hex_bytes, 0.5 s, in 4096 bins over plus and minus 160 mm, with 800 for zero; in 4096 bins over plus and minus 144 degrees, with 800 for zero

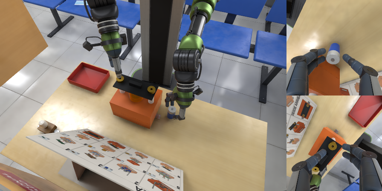R -102 459 435, 0 100 0, -28 0 96, 40, tips 0 -29 146, 12 28 146, -12 28 146. L 112 639 366, -19 98 4, 28 9 -96, 43, tips 0 30 145, 12 -29 146, -12 -30 146. Base. Camera 693, -1 82 57, 100 2 0

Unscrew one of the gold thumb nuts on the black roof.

800800800800800800AED80080080080080080080080080067D7372787F280A69EA84800800800800800800800800800800800800
